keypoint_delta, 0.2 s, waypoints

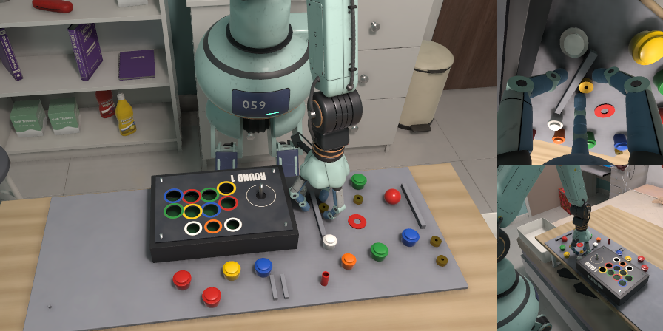R 152 777 676, 0 100 0, 100 0 9, 37, tips 0 -27 146, 23 13 146, -23 13 147. Base. Camera 1583, 0 70 71, 100 -1 0

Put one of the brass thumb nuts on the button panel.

R500500500499500500499500499t500500500i500500501m500500500 B500500500
